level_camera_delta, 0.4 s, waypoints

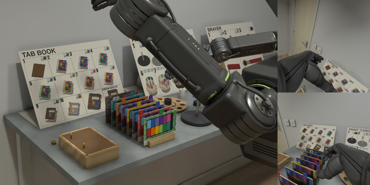R 143 440 1359, -55 77 -33, -63 -12 77, 35, tips 13 15 105, 18 63 105, 3 64 105, -10 64 102, -23 67 92. L -80 153 1220, -15 53 83, 98 0 18, 81, tips 13 10 103, 18 -89 104, 3 -90 105, -11 -90 102, -24 -88 86. Base. Camera 643, 2 35 94, 100 -4 0

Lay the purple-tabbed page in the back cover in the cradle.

R488517516500500500479t500509500i500488500m500488500r500488500l500489500 L500500500500500500500 B500500500
